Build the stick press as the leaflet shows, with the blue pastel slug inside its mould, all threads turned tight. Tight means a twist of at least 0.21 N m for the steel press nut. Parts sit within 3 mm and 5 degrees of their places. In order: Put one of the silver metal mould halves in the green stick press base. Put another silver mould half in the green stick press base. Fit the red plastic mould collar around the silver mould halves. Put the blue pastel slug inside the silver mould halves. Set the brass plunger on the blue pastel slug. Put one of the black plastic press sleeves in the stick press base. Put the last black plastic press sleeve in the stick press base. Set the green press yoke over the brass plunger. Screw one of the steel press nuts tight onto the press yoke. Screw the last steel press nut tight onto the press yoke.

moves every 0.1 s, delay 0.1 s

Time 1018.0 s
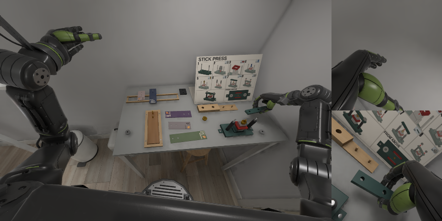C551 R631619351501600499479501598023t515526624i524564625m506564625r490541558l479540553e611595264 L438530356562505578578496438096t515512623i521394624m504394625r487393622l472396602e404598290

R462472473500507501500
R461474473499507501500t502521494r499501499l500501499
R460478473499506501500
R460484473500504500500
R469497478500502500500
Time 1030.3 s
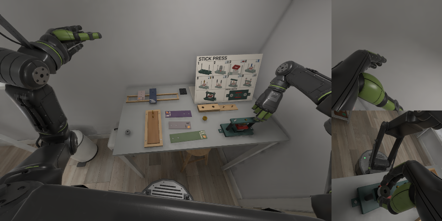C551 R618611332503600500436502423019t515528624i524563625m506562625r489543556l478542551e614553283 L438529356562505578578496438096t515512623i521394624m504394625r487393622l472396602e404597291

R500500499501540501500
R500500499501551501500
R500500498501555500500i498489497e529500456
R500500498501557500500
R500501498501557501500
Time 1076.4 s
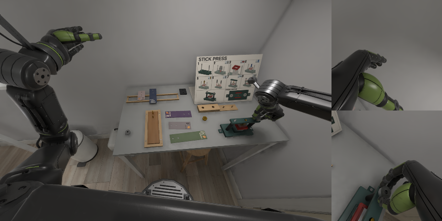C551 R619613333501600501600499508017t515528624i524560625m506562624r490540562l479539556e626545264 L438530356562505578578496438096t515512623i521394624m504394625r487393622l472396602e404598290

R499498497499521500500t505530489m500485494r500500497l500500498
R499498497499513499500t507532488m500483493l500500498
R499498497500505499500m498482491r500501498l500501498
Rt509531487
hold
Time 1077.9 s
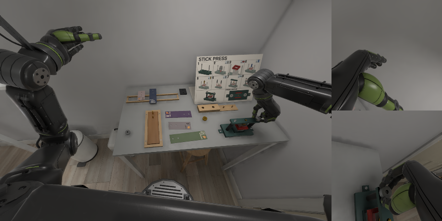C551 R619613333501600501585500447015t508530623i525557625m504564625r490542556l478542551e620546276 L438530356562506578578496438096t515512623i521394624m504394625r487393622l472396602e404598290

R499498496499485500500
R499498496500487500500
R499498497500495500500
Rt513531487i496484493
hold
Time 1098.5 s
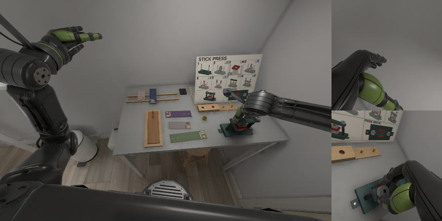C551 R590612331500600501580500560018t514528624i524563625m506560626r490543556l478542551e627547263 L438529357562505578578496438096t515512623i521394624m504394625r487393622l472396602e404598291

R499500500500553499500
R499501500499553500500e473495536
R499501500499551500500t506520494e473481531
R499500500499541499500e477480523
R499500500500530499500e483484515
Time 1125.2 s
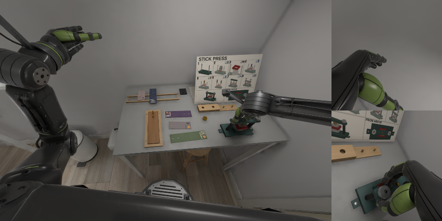C551 R589612331501600500566500575035t515521625i524572626m506572625r490540564l479539558e625539265 L438529356562505578578496438096t515512623i521394624m504394625r487393622l472396602e404598291

R500499499501451501500r500500502
R500499500500457501500r500500501
R500499500500463501500
R500499499500465501500
R500499499501466501500
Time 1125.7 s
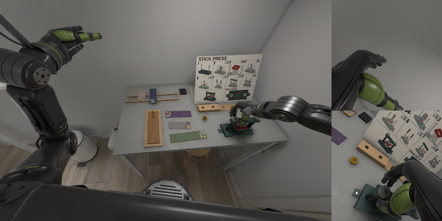C551 R590613331501600500489501599035t515521625i524572626m506572625r490540566l478539559e633544246 L438529357562505578578496438096t515512623i521394624m504394625r487393622l472396602e404598291

R501498500501468500500
R501498500500469500500
R500499499500468500500
R499499499500466500500
R498499499500464500500
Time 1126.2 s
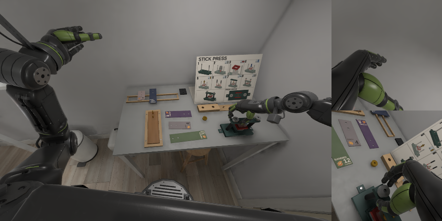C551 R590613331502600500434501575035t515521625i524572626m506572625r490540566l478539559e633545245 L438529357562505578578496438096t515512623i521394624m504394625r487393622l472396602e404598291

R498498499500461500500
R499499498500454500500
R499499498500447501500
R499499499500443501500e479502548
R499499499500443500500
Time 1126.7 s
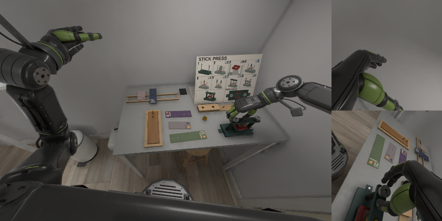C551 R590613331501600501400501498035t515521625i524572626m506572625r490540566l478539559e628547261 L438529357562505578578496438096t515512623i521394624m504394625r487393622l472396602e404598291

R499499499500444499500e472499546
R500499498500443499500
R500498498500443499500e472497535
R500499498499446499500
R501499499500456498500
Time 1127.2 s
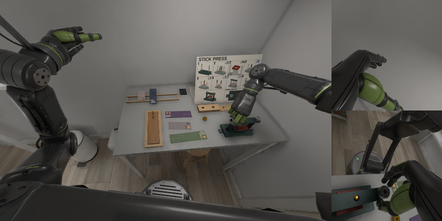C551 R589613330500600501454501411035t515521625i524572626m506572625r490540566l478539559e615547282 L438530356562505578578496438096t515512623i521394624m504394625r487393622l472396602e404598290

R501500499500469498500e488496511
R501499499500484499500
hold
hold
hold
hold
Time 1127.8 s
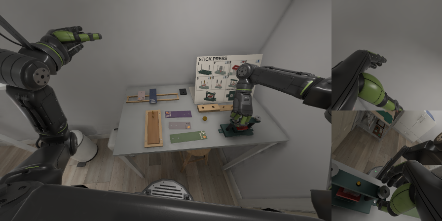C551 R589613330501600501491501400035t515521625i524572626m506572625r490540566l478539559e610545288 L438530356562505578578496438096t515512623i521394624m504394625r487393622l472396602e404598290

Rt500506500i499493500m500495500
hold
Rt500506500i500493500m500495500
Rt500505500i500493500m500495500
Rt500500499i500493500m500495500
Ri500498499m500495500
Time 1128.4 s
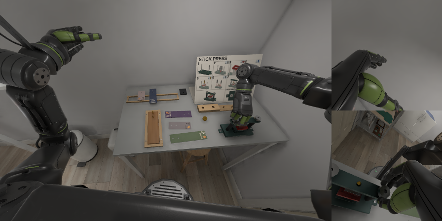C551 R589613330501600501490501400023t515527625i524564626m506566625r490540566l478539559e610545288 L438530356562505578578496438096t515512623i521394624m504394625r487393622l472396602e404598290

Rt500503499i500496499m500499500
Rt501512498i499494498m500497499r500500499l501500499
Rt502519495i498490497m500495497r500500497l501500497
Rt501516496i498491497
R500499499500503500500m500494497r500500497
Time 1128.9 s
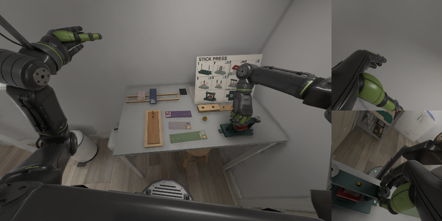C551 R590613330501600501490501400020t515528624i524562626m506564625r490540565l479539558e610545288 L438530356562505578578496438096t515512623i521394624m504394625r487393622l472396602e404598290

R500498499500513500500r500500497l501501498
R499498499501526500500l501501498
R499499499501540500500t502515496r500500497l501501498e513503487
R499499499501551500500r500500497l500500498
R499499499501556500500e525502470
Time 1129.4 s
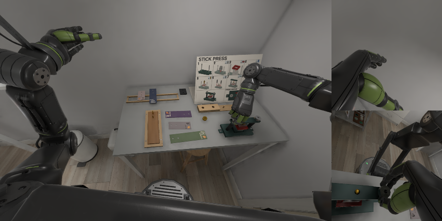C551 R590613330502600501454502411019t514529624i524562626m506564625r490540561l479540554e613546284 L438529356562505578578496438096t515512623i521394624m504394625r487393622l472396602e404598290

R499499499500556501500t503515496r500501497l500500498
R500499500500556501500e525499461
R500499500501557500500
R500499500501557499500i498490497m499493497r499501499l500501499
R500499500501554500500t502517495i498489497m499492497
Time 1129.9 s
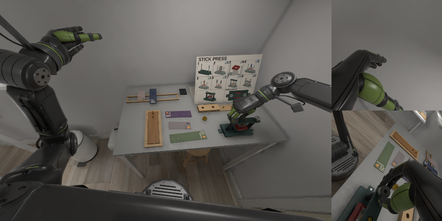C551 R590613331502600500400502498019t515529624i524562626m506564625r490541557l479540552e627547264 L438530356562505578578496438096t515512623i521394624m504394625r487393622l472396602e404598290

R500499500501546501500t502519494i498488496m500491496r500501499e511498464
R500499500501539501500t502520494r500502499l500501499
R500499500500536500500t502516496i498490497m500493498
R500499500500535499500t502514496i498491497m499494498
R500499500500534500500t502517496i498490497m499493498
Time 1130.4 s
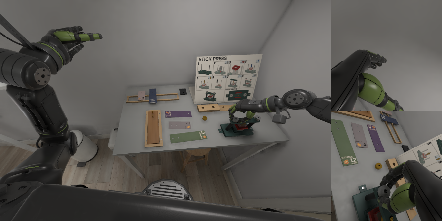C551 R590613331502600500432501574019t515529624i525561626m507564625r490543556l478542551e633546246 L438530357562505578578496438096t515512623i521394624m504394625r487393622l472396602e404598291

R501499499501533500500t503519495m500492497e502507493
R501499499501534500500t503521493i497488496m500491496
R501499500500536500500t503521493
R501499500500537500500
R501499500501540499500
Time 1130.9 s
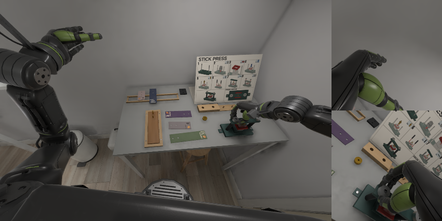C551 R590613331501600500490500600018t515529624i525562626m506563625r490543556l478542551e633548244 L438530357562505578578496438096t515512623i521394624m504394625r487393622l472396602e404598291

R501499500500545499500
R501499500500550500500
R501499500501554500500
R501499500500556500500e476498552
R501499499500557500500
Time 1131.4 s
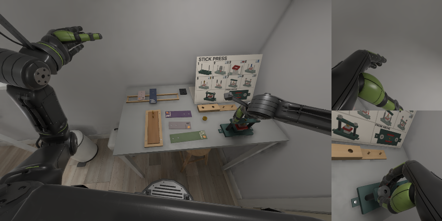C551 R590613331500600501570499571018t515529624i524561626m506563625r490543556l478542551e628548262 L438530357562505578578496438096t515512623i521394624m504394625r487393622l472396602e404598291

R501499499500557499500e474502542
R501499498499557500500e470489539
R500499498499554500500e472478532
R500499498499543500500e477481523
R500499498499530500500e484485514
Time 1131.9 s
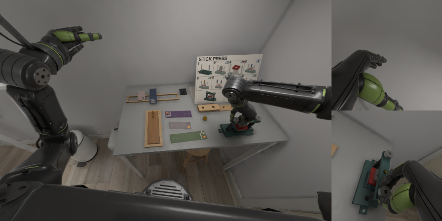C551 R590613331501600502597499474018t514529624i524561626m506563625r490543556l478542551e614544283 L438530356562506578578496438096t515512623i521394624m504394625r487393622l472396602e404598290

R500499498500515500500t504520494i498489496m500492497
Rt503515496i498491497m500495498
hold
hold
Rt502510498i499494498m500496499
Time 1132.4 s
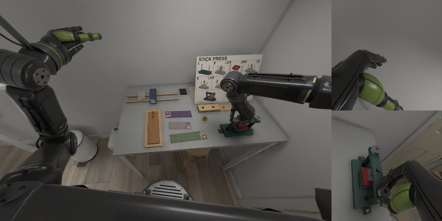C551 R590613331502600502586500449019t515528624i524561626m506563625r490543556l478542551e610540287 L438530356562505578578496438096t515512623i521394624m504394625r487393622l472396602e404598290

Rt500502500i500499500m500499500
Rt500499500i500501500m500501500
R500499499500498500500t500497500i500504500m500504500
R500499499500490500500t500494500i500509500m500507500r500500501l500500501
R501499499500479500500t500492499i500512499m500509500r500498504l500499503
R501499499500466500500t500496499i499508499m500505500r500499503l501497504e509491489
R500499499500457500500t500499500i499503500r500498507l500499504
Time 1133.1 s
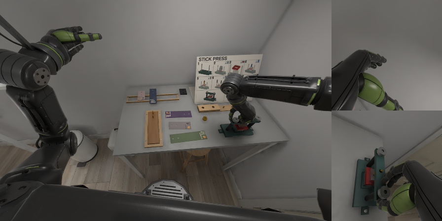C551 R590613331501600501595499470036t515521624i525572626m506572625r490542558l478541552e611539285 L438530356562505578578496438096t515512623i521394624m504394625r487393622l472396602e404598290

R500498499500453500500i499499500r500499505l500499502
R500499499500452500500t500501500r500500504l500500502e522496471
R500499500500452500500t500501500r500500502e525504465
R500499500500452500500r500500502l501500502
R500499499500452501500e527518453
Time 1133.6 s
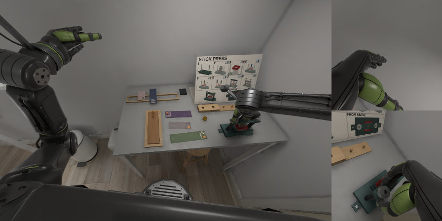C551 R590612331501600501583498556036t515521624i523572625m506572625r490541564l478539556e622537272 L438530356562505578578496438096t515512623i521394624m504394625r487393622l472396602e404598290

R500498499500452500500r500500502l500500502
R500499499500453500500l500500502
R499500499500455501500
R499499500501463501500
R500498500501472501500
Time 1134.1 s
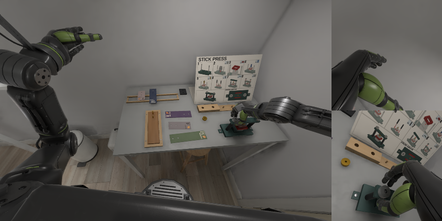C551 R589613331502600500509500600035t515522624i523572625m506572625r490540566l478539559e632545249 L438530357562505578578496438096t515512623i521394624m504394625r487393622l472396602e404598290

R500498500501484500500
hold
R500499499
hold
hold
hold
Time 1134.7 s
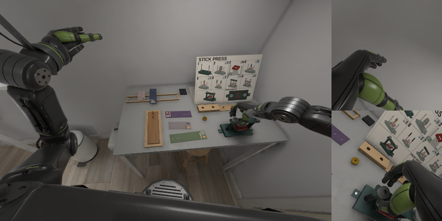C551 R590613331502600501489499599035t515522624i523572625m506572625r490540566l478539559e633546244 L438530357562505578578496438096t515512623i521394624m504394625r487393622l472396602e404598290

Rt500505500i500495500m500495500
R499499499
Rt500505500i500495500
R499499498t500504500i500495500m500495500
Rt500499500i500495500m500495500
R499499499t500499500i500495500
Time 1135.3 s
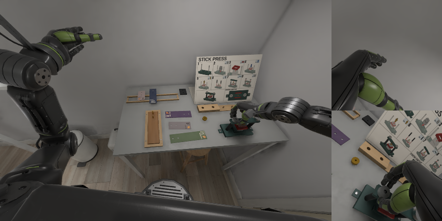C551 R590613331502600501490499599024t515527625i524565625m506566625r490540566l478539559e633546244 L438530357562505578578496438096t515512623i521394624m504394625r487393622l472396602e404598290

Ri500499500m500495500
R499499499499500500500t501507499i500497499m500498499r500500499
Rt502520495i499491497m500493497r500500497l501500499
Rt503531489i498485495m500487494l501500497
R499499499500503501500t503531488i498485495m500486494r500500497
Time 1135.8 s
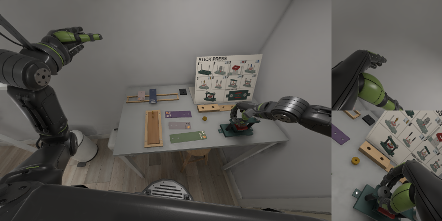C551 R590613331502600501490500599019t515528624i524563625m506563625r490541565l479539558e633546244 L438530357562505578578496438096t515512623i521394624m504394625r487393622l472396602e404598290

R499499499500510501500t502522492i498489496m500490495r500500497
R499499499500519500500r500500497l500500498
R499499500500528500500m499489495r500500497l500500498
R499499500500532500500t504521493r500500497l500501498
R500498500500531500500t505524492i497489496l500501498
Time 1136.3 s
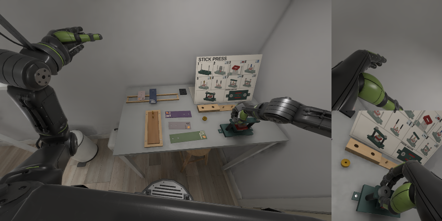C551 R589613331500600500523499597018t513529624i524562625m506563625r490540560l479540555e632545248 L438530357562505578578496438096t515512623i521394624m504394625r487393622l472396602e404598290

R500498499499529500500t506527490i497487495m500487494r500501497l500501498
R500499499499529500500t506530488i497485495m500486494l500501498
R500499500500529499500t506531487i498484494m499485493l500501498
R500498499500529499500t506528489i498486495m499487494r499501498
R500498499500529500500t507532487i497485494m499486493e485496528
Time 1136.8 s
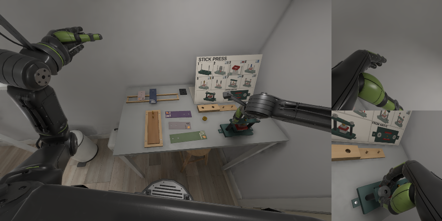C551 R589613331500600501571499571018t513529624i525562625m506563624r490541557l478541552e628544262 L438530357562505578578496438096t515512623i521394624m504394625r487393622l472396602e404598290

R500499500499530500500t508531487m500485493r499501499
R500498499499530500500r500502499
R501498499500529499500t510531487
R501498499500529499500
R501498499500529500500e487500518
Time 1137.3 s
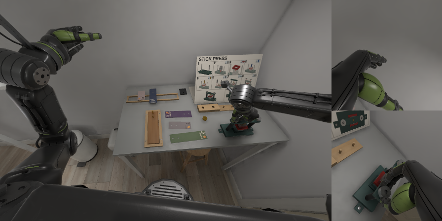C551 R589613331501600501597499523017t510529624i524561625m507563624r490543556l478542551e620544275 L438530356562505578578496438096t515512623i521394624m504394625r487393622l472396602e404598290

R501499499500529500500t513532487
R500499498499530500500e486497516
R500498498499528500500t516532487e486493515
R500498498500523500500e489491511
R500499499500511500500t518532487m498484493e493490506
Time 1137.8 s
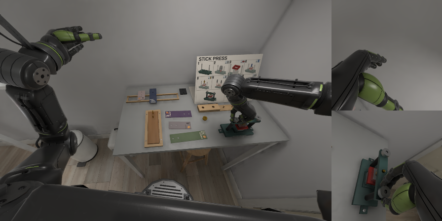C551 R590613331500600500595500470017t507530623i524561624m507563625r490543555l478542551e613543284 L438530356562505578578496438096t515512623i521394624m504394625r487393622l472396602e404598290

R500498499500493500500
R500498499500485500500t520532486
R500499499500491500500
hold
hold
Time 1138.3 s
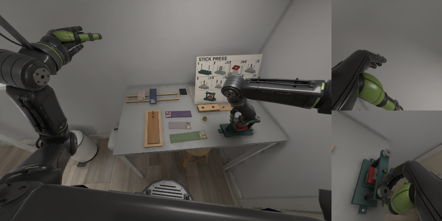C551 R589613331501600500598499479017t510529624i524561625m506562625r490543555l478542551e613540284 L438530356562505578578496438096t515512623i521394624m504394625r487393622l472396602e404598290

Rt513527491i497487496m500488495
Rt506510498i499495499m500495499
Rt500499500i500501500m500501500
R500499500500499501500t500497500i500503500m499503500
R500499499500492501500t501496500i500505500m500505500
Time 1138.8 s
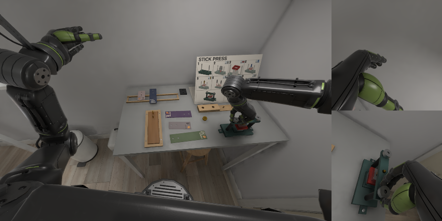C551 R590613331501600500598499479020t509528624i524563625m506564625r490543555l478542551e613540284 L438530357562505578578496438096t515512623i521394624m504394625r487393622l472396602e404598290

R500499498501483500500t504492500i500509500m500508500r500499502l500499501
R500499498501472500500t505493500i500507500r500498506l501498505e511494486
R500499498500463500500t504497500r500498504l500499504
R499498499500460500500r500498507l500499503
R499499500500461501500l501498503
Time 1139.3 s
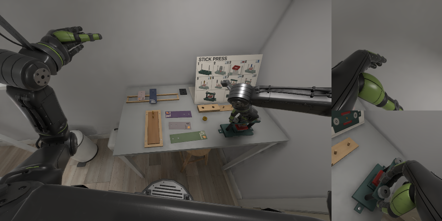C551 R589613331501600500596499528036t514520624i524571625m506572625r490541560l478540555e618538277 L438530356562505578578496438096t515512623i521394624m504394625r487393622l472396602e404598290

R500499500500468501500r500499505l501498503e514499476
R500499499501477500500r500500502
R499499499501488500500r500500502
Rr500500501l500501501
hold
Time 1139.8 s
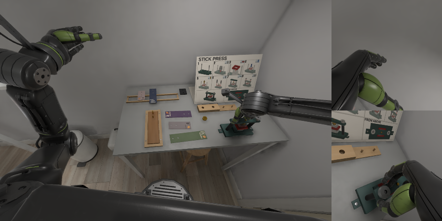C551 R589612331501600500575499567035t514521624i524572625m506572625r490540566l479538558e625538266 L438530357562505578578496438096t515512623i521394624m504394625r487393622l472396602e404598291

Rl500501501
Rt501504500i500496500m500495500
hold
R501499499
Rt500503500i500496500m500495500
Rm500495500
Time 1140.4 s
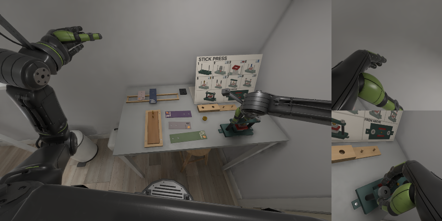C551 R590613331500600500575499566028t515525624i524568625m506567625r490540566l479539559e625538266 L438530356562505578578496438096t515512623i521394624m504394625r487393622l472396602e404598290

Rt500498500i500496500
Ri500496500m500495500
Ri500496500m501500500
Ri500496501
Ri500496500
Rt500505500i499498499m500497499
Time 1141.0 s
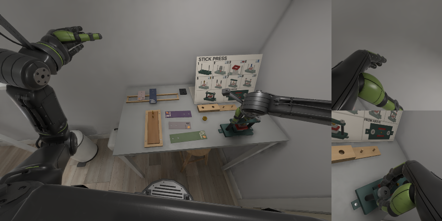C551 R590613331500600501575499566024t515523624i524562626m507563625r490540566l479539559e625538266 L438530357562505578578496438096t515512623i521394624m504394625r487393622l472396602e404598290

Rt501518496i498493496m499490496r500500498l500500498
Rt503529491i497487495m499485494r500500497l501500497
Rt502524493i498488496m499488495
R500498498500502500500t502521493r500500497l501501497
R500498498500512500500t501522493m499488495r500500497
R500499499500522500500t501523492i498487495m499487494l500500498
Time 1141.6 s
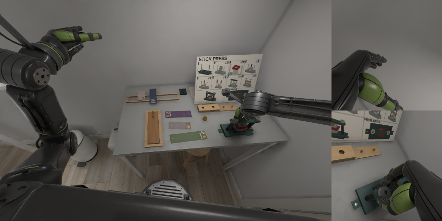C551 R590613331500600500576500565019t516527624i523561625m506562625r490540563l479539556e625538266 L438530356562505578578496438096t515512623i521394624m504394625r487393622l472396602e404598290

R500499498500524499500t502526491i498486495m499485494r500500497l500500498
R500499498500520499500t505530489i498486494m499483492l500500498
R501498497500512500500t507530488m499482491r500501497l500501498
Rt509530489m499481491l500501498
Rt510530489r500501498
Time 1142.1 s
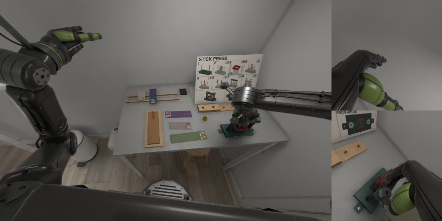C551 R589613331501600501593499536017t510528623i524558624m506563626r490540559l479540553e620539274 L438530356562505578578496438096t515512623i521394624m504394625r487393622l472396602e404598290

hold
R500499497500502500500
R500499497500507500500t510530488i497488495r499501499l500501499e494497507
R501499497499512500500
R501499496499515500500
